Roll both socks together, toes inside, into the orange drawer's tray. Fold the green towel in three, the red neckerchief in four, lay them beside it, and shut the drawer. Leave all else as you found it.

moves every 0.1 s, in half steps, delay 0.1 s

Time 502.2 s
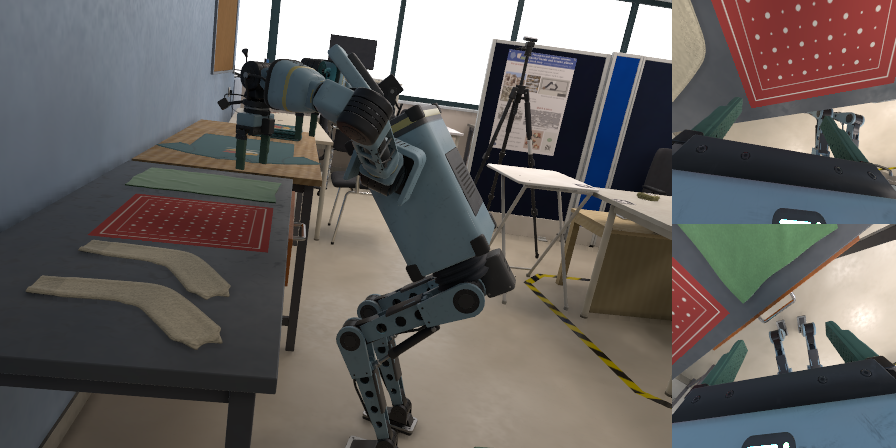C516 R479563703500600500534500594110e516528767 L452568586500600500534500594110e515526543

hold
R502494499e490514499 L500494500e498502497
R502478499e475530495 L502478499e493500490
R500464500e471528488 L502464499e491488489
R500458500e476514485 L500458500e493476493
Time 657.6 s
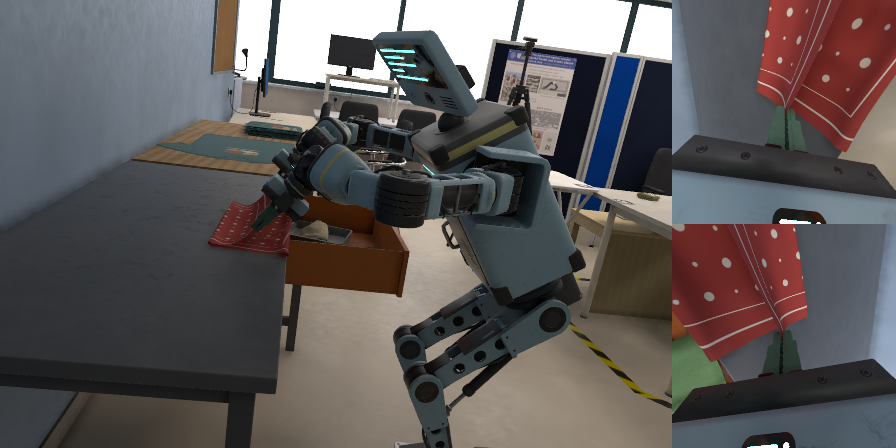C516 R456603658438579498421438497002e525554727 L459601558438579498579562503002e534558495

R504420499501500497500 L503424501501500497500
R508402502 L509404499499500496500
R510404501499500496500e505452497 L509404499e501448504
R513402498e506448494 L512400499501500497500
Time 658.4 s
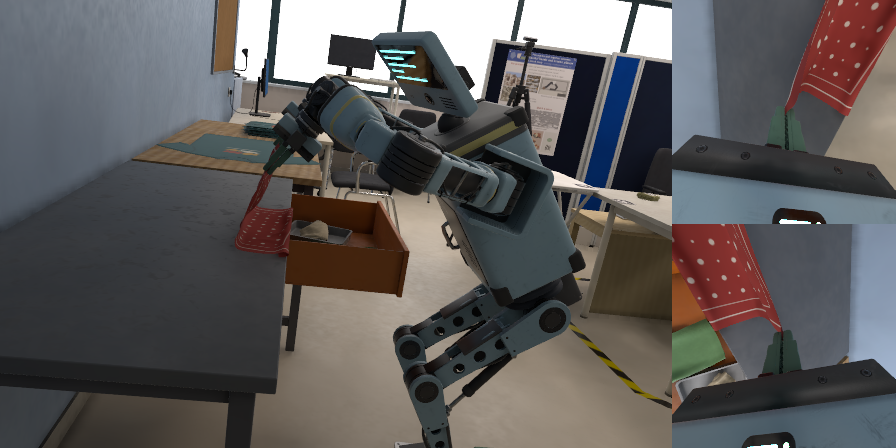C516 R461564658441581498419441497002e527537726 L464563558441581498581559503002e535541497

R534404501501500497500 L533404502
R540406502501500497500e516450492 L539406500499498498500e512448511
R546410500e519450492 L543412500498498497500e516448509
R553414500501500497500e520454494 L552416502
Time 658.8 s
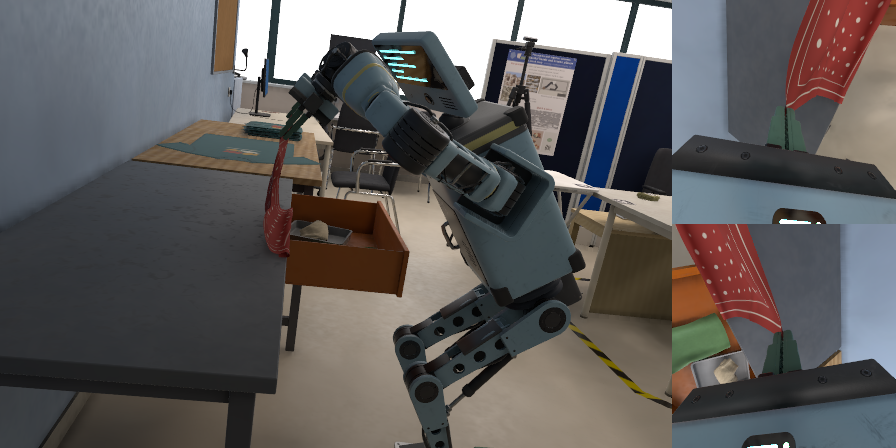C516 R469543658443582498418443497002e529527724 L472542559443582498582557503002e537531499

R557426503499500496500 L557424503501500497500
R564436503 L563434501501500497500
R572448503501500497500 L569446502499500496500
R574462503501500497500 L570462501
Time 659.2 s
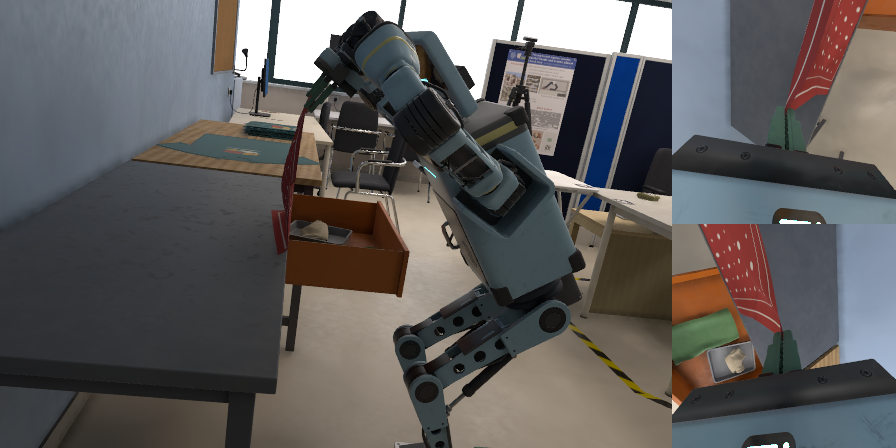C516 R482527659444583498417444497002e534519723 L485526559444583498583556503002e540522500

R564476503501500497500 L564476503
R537488502 L537488502
L512498499
hold
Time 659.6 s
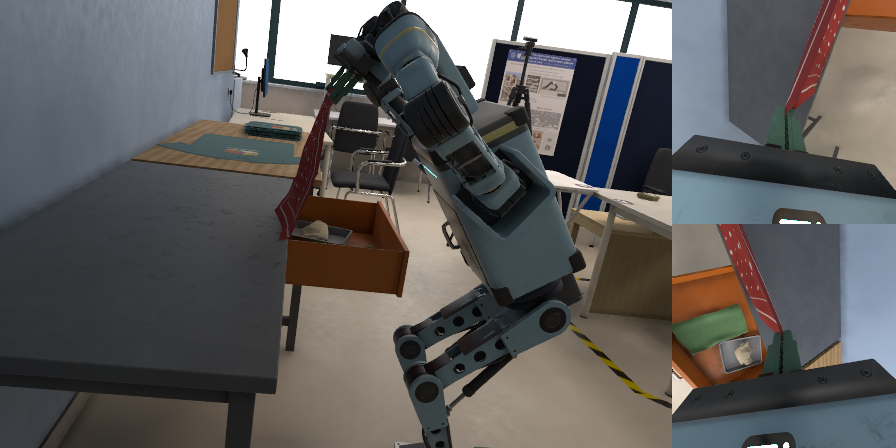C516 R494522659445583498417445497002e537515724 L496521560445583498583555503002e544518499

R499502498
hold
hold
hold
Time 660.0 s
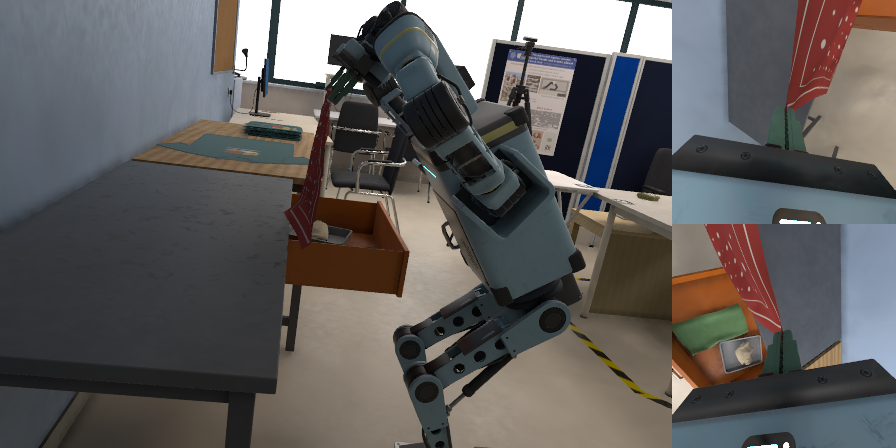C516 R493522659445584498416445497002e537515724 L496521559445584498584555503002e544518499

R500500500
hold
hold
hold
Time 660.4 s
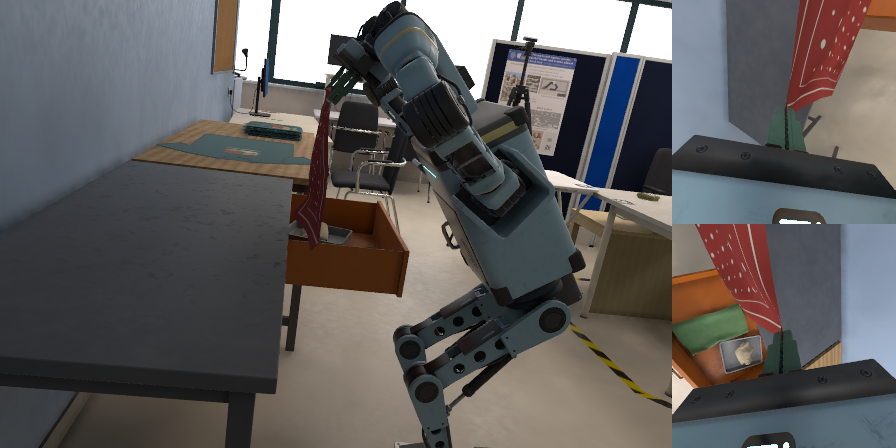C516 R493522659445584498416445497002e537515724 L496521560445584498584555503002e544518499

hold
hold
hold
hold
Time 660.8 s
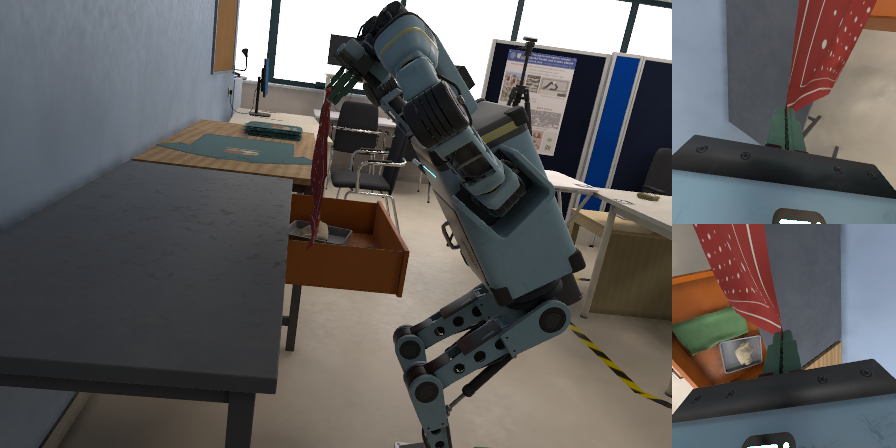C516 R493522659445584498416445497002e537515724 L496521560445584498584555503002e544518499

hold
hold
hold
hold
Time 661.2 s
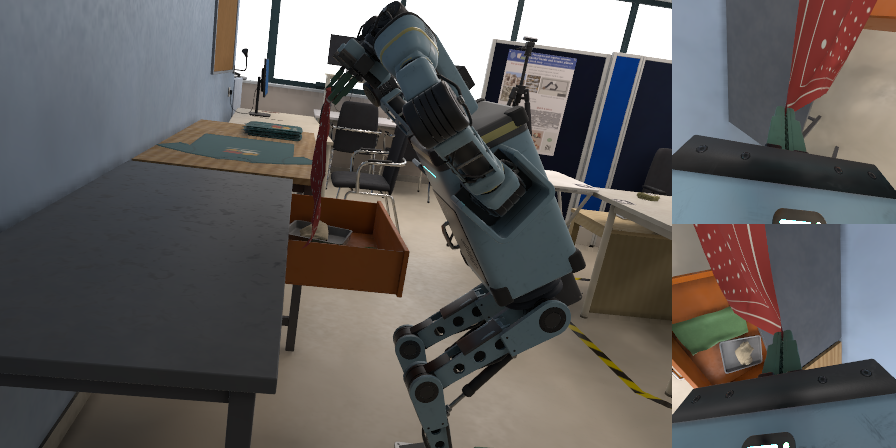C516 R493522659445584498416445497002e537515724 L496521560445584498584555503002e544518499

hold
hold
hold
hold
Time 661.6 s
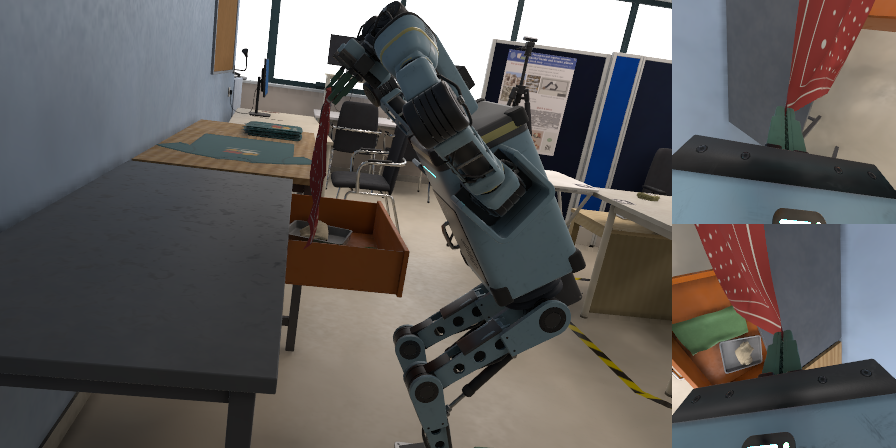C516 R493522659445584498416445497002e537515724 L496521560445584498584555503002e544518499

hold
hold
R500516500e504502507 L498526501e503508491
R496530501 L496552501e503520483
